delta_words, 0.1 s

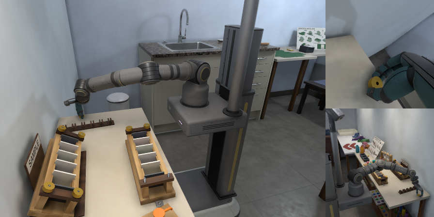R -419 527 976, 0 100 1, -51 -1 86, 19, tips 13 22 104, 20 53 105, 6 54 105. Base. Camera 540, 0 44 90, 100 -1 0

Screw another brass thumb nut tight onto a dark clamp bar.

R right 0 close 15t502518494i499490497m499491497 B500500500
